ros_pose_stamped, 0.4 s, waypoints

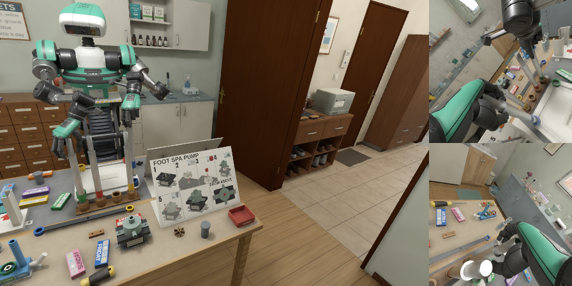R 641 -134 305, 0 0 -100, 57 -82 0, 46, tips 15 17 124, 24 77 125, 6 78 125, -10 40 66, -21 39 60. L 566 105 376, 1 0 -100, -90 43 -1, 20, tips 15 -28 124, 24 -64 125, 6 -62 125, -10 -43 56, -22 -42 51. Base. Camera 1572 -29 772, -77 46 -44, 48 87 8
right_pose: {position: {x: 0.6405, y: -0.1337, z: 0.3051}, orientation: {x: -0.954, y: -0.301, z: -0.002, w: 0.001}}
right_gripper: {position: 0.0459}
right_thumb: {thumb_x: 0.0153, thumb_y: 0.0166, thumb_z: 0.1240}
right_index: {index_x: 0.0237, index_y: 0.0775, index_z: 0.1252}
right_middle: {middle_x: 0.0061, middle_y: 0.0775, middle_z: 0.1254}
right_ring: {ring_x: -0.0099, ring_y: 0.0401, ring_z: 0.0661}
right_little: {little_x: -0.0213, little_y: 0.0389, little_z: 0.0596}
left_pose: {position: {x: 0.5659, y: 0.1049, z: 0.3755}, orientation: {x: -0.535, y: 0.845, z: -0.003, w: 0.002}}
left_gripper: {position: 0.0197}
left_thumb: {thumb_x: 0.0150, thumb_y: -0.0284, thumb_z: 0.1241}
left_index: {index_x: 0.0242, index_y: -0.0638, index_z: 0.1251}
left_middle: {middle_x: 0.0057, middle_y: -0.0625, middle_z: 0.1252}
left_ring: {ring_x: -0.0101, ring_y: -0.0431, ring_z: 0.0560}
left_little: {little_x: -0.0222, little_y: -0.0418, little_z: 0.0506}
base: {forward: 0.0000, left: 0.0000, turn_left: 0.000}

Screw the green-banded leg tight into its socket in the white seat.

right_pose: {position: {x: 0.6406, y: -0.1337, z: 0.2979}, orientation: {x: -0.954, y: -0.301, z: -0.003, w: 0.001}}
right_gripper: {position: 0.0456}
right_thumb: {thumb_x: 0.0154, thumb_y: 0.0165, thumb_z: 0.1240}
right_middle: {middle_x: 0.0060, middle_y: 0.0769, middle_z: 0.1254}
right_ring: {ring_x: -0.0107, ring_y: 0.0402, ring_z: 0.0662}
right_little: {little_x: -0.0206, little_y: 0.0389, little_z: 0.0596}
left_pose: {position: {x: 0.5656, y: 0.1048, z: 0.3759}, orientation: {x: -0.535, y: 0.845, z: -0.003, w: 0.002}}
left_gripper: {position: 0.0048}
left_thumb: {thumb_x: 0.0162, thumb_y: -0.0500, thumb_z: 0.1172}
left_index: {index_x: 0.0226, index_y: -0.0541, index_z: 0.1221}
left_middle: {middle_x: 0.0054, middle_y: -0.0507, middle_z: 0.1202}
left_ring: {ring_x: -0.0102, ring_y: -0.0433, ring_z: 0.0559}
left_little: {little_x: -0.0218, little_y: -0.0418, little_z: 0.0505}
base: {forward: 0.0001, left: -0.0002, turn_left: 0.000}
